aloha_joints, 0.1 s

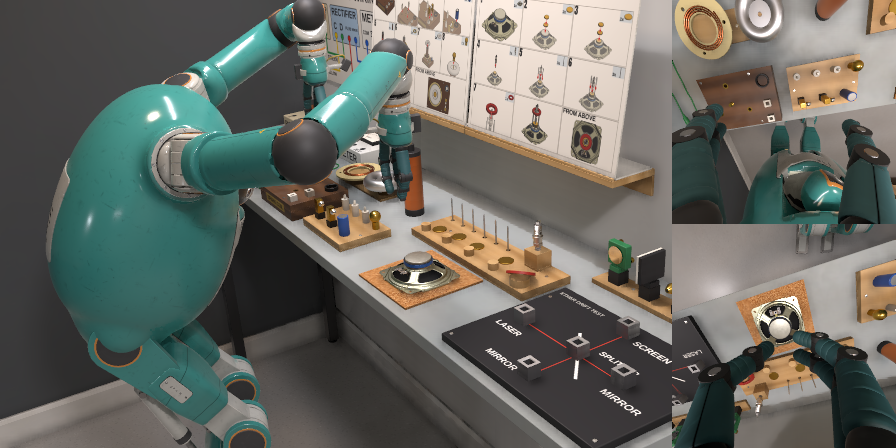R joints 104 93 -55 117 111 -100 -37, 420 -296 1007, -1 3 -100, 0 100 3, 20, tips 0 -19 145, 12 18 146, -12 18 146. L joints 124 60 -60 121 -63 101 3, 361 90 1043, -1 0 -100, 0 -100 0, 126, tips 0 75 145, 12 -74 147, -12 -74 147. Torso joints 396. Base. Camera 47 -1610 1527, 17 90 -39, 97 -23 -10
[2.170, 1.053, -1.045, 2.105, -1.095, 1.763, 0.056, 1.00, 0.000, 0.075, 0.145, 0.012, -0.074, 0.147, -0.012, -0.074, 0.147, 1.814, 1.630, -0.966, 2.045, 1.946, -1.740, -0.648, 0.16, 0.000, -0.019, 0.145, 0.012, 0.018, 0.146, -0.012, 0.018, 0.146, 0.396, 0.000, 0.000, 0.000]

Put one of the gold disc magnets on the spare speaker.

[2.169, 1.053, -1.045, 2.105, -1.095, 1.763, 0.056, 1.00, 0.000, 0.075, 0.145, 0.012, -0.074, 0.147, -0.012, -0.074, 0.147, 1.920, 1.623, -1.084, 2.056, 1.947, -1.714, -0.638, 0.17, 0.000, -0.019, 0.145, 0.012, 0.018, 0.146, -0.012, 0.018, 0.146, 0.396, 0.000, 0.000, 0.000]
